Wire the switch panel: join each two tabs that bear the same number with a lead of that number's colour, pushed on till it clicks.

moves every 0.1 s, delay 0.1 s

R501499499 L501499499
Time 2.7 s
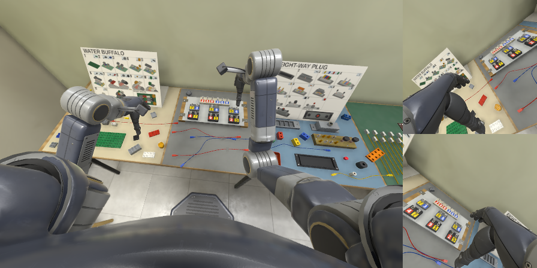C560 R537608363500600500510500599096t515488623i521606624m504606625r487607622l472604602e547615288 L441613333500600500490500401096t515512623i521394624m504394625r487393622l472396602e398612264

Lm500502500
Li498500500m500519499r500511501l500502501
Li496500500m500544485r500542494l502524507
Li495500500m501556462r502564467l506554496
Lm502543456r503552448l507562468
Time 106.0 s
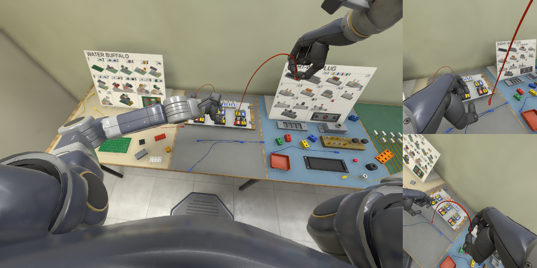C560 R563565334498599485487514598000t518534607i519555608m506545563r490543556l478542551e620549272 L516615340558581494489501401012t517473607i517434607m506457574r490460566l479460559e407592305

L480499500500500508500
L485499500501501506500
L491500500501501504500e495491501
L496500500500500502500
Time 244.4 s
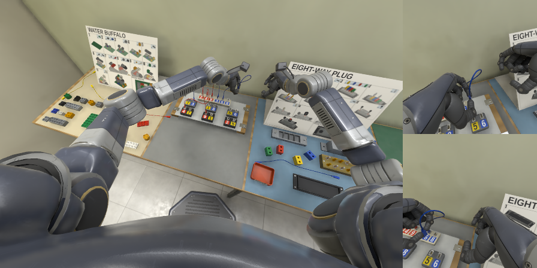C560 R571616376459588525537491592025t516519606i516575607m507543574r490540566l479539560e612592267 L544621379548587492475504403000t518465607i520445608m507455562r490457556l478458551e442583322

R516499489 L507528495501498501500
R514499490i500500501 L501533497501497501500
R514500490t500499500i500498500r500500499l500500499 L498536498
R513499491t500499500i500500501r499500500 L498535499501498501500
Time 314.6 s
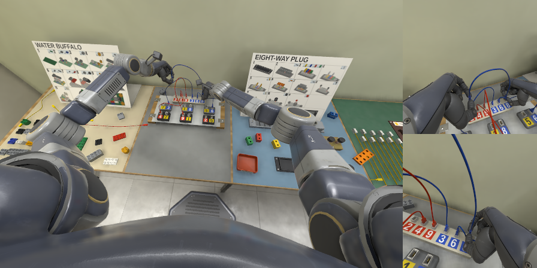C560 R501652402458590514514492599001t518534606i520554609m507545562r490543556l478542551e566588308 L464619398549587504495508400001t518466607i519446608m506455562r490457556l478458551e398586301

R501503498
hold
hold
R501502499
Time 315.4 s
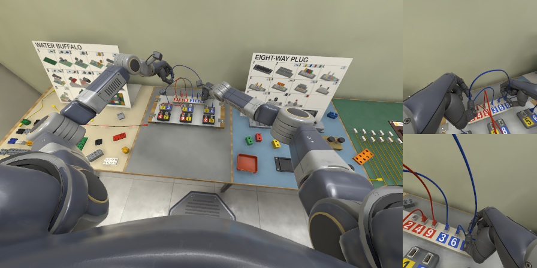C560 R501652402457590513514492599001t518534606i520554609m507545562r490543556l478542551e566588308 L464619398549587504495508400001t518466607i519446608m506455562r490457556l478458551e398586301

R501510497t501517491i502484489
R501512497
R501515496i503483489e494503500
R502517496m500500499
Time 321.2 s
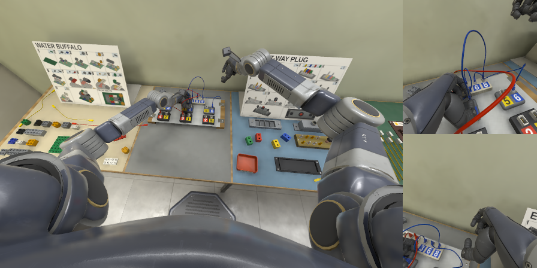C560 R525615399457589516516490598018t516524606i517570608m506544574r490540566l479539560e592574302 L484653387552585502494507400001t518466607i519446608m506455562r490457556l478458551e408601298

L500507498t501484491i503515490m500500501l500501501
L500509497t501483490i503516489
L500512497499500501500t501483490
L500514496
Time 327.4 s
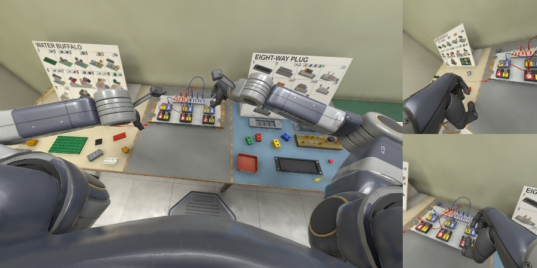C560 R508609353450587505511500599013t517527607i518567607m506543574r490541566l478539559e603576293 L439609324501600501565501424008t518470607i518437607m506457574r490460566l478461560e380556286

Le501498502
R500500499 L501500499499500500500
L501500499
hold
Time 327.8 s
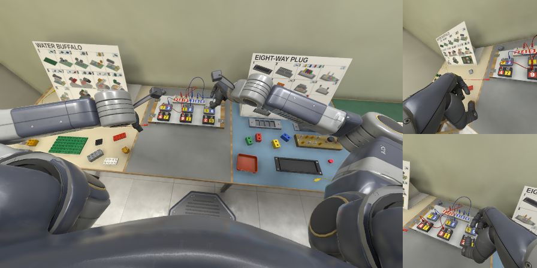C560 R508610353450587505510500599013t517527607i518567607m506543574r490541566l478539559e603576292 L439609324500600500565500424008t518470607i518437607m506457574r490460566l478461560e380556286

Le500510500
R500499498 Le501522500
Le502525500
hold
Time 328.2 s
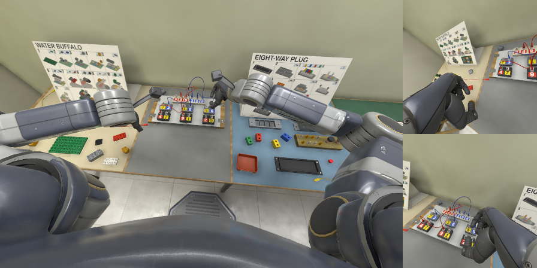C560 R508609353450587505510500599013t517527607i518567607m506543574r490541566l478539559e603576292 L439609324500600500565500424008t518470607i518437607m506457574r490460566l478461560e380560286

hold
hold
hold
B498495498
B495486495
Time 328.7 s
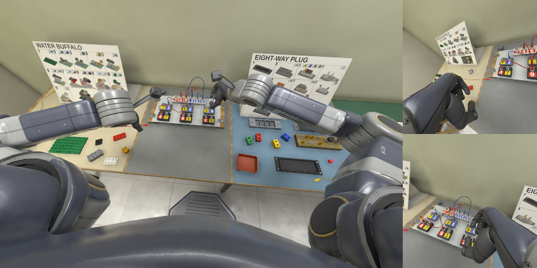C560 R508609353450587505510500599013t517527607i518567607m506543574r490541566l478539559e603576293 L439609324500600500565500424008t518470607i518437607m506457574r490460566l478461560e380564286

B492475491
B489465486
B485456483
B483449480
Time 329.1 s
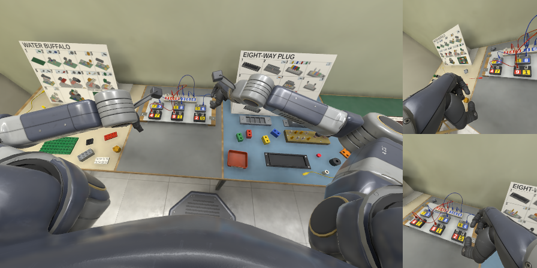C560 R509609352451587505510500599013t517527607i518567607m506543574r490541566l478539559e604576291 L439609323500600500565500424008t518470607i518437607m506457574r490460566l478461560e382564286

B481444478
B479440477
B478438476
B479439476
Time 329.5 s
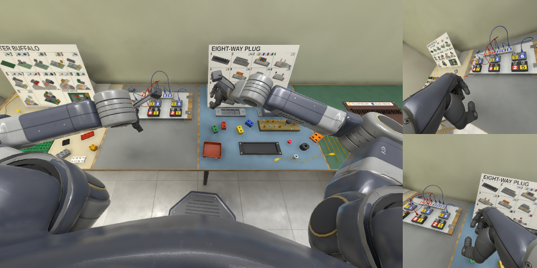C560 R508609353450587505510500599013t517527607i518567607m506543574r490541566l478539559e603576292 L439609324500600500565500424008t518470607i518437607m506457574r490460566l478461560e381564286

B480441476
B481444478
B483450481
B486457484
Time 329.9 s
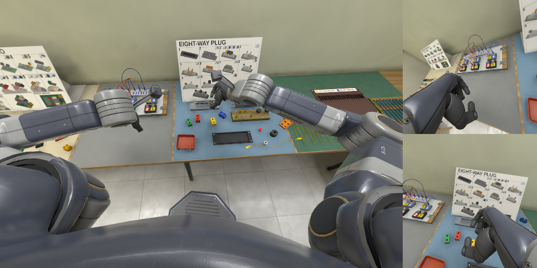C560 R508609353450587505510500599013t517527607i518567607m506543574r490541566l478539559e599576294 L438609324500600500565500424008t518470607i518437607m506457574r490460566l478461560e376564286

B489466486
B492476490
B495486494
B499494498
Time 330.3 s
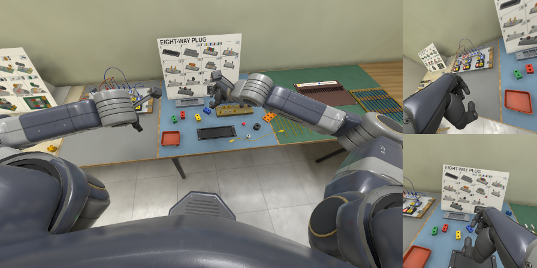C560 R508609353450586505510500599013t517527607i518567607m506543574r490541566l478539559e601576294 L438609324500600500565500424008t518470607i518437607m506457574r490460566l478461560e378564287

B502492497
B504481493
B506468487
B508458483
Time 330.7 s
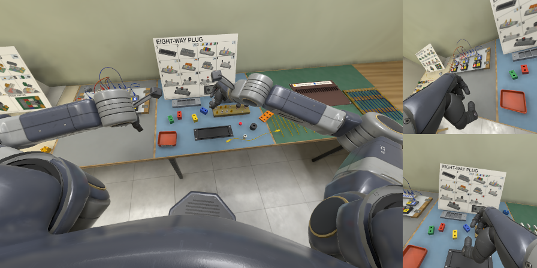C560 R509609353451587505510500599013t517527607i518567607m506543574r490541566l478539559e604576293 L440610324501600500565499424008t518470607i518437607m506457574r490460566l478461560e382564285

B510449480
B511442478
B511439476
B512437474
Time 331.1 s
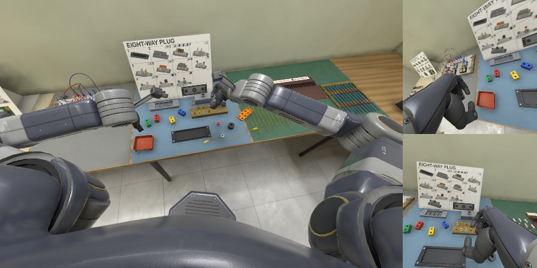C560 R508610353450587505510500599013t517527607i518567607m506543574r490541566l478539559e603576292 L439609324500600500565500424008t518470607i518437607m506457574r490460566l478461560e380564286

B512437474
B511439476
B510444478
B510450480
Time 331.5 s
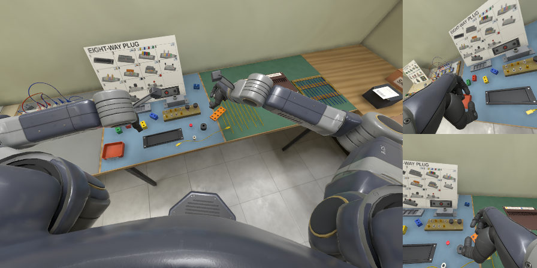C560 R508609353450587505510500599013t517527607i518567607m506543574r490541566l478539559e599576293 L438609324500600500565500424008t518470607i518437607m506457574r490460566l478461560e376564284

B508458483
B506468487
B504480491
B502491496
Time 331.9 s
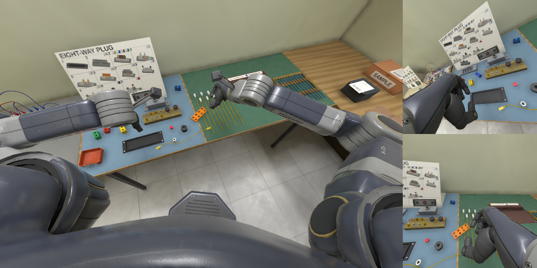C560 R508609353450586505510500599013t517527607i518567607m506543574r490541566l478539559e600576292 L438609324500600500565500424008t518470607i518437607m506457574r490460566l478461560e377564285

hold
hold
hold
hold
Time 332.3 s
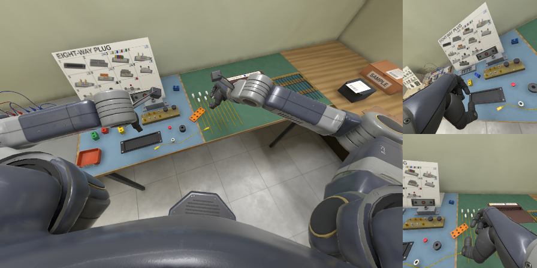C560 R508609353451587505510500599013t517527607i518567607m506543574r490541566l478539559e604576293 L439609324500600500565500424008t518470607i518437607m506457574r490460566l478461560e381564286

hold
hold
hold
hold
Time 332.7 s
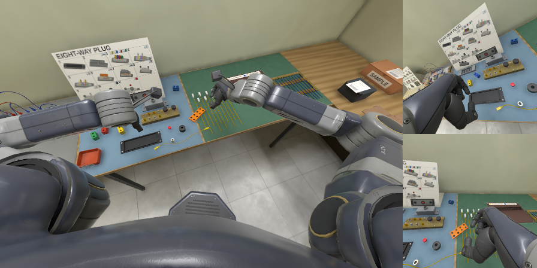C560 R508609353450587505510500599013t517527607i518567607m506543574r490541566l478539559e603576292 L438609324500600500565500424008t518470607i518437607m506457574r490460566l478461560e380564286

L500505499e499497500
L501513499e499497500
L501523499e501504500
L501532499e501512499
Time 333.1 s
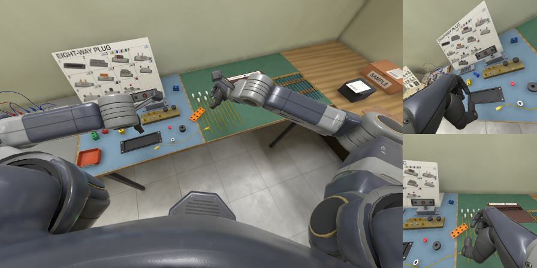C560 R508609353450587505510500599013t517527607i518567607m506543574r490541566l478539559e603576292 L439613324500600500565500424008t518470607i518437607m506457574r490460566l478461560e380563286

L501541499e502517499
L501547498e503519500
L501549498e504520500
L501547499e504520500
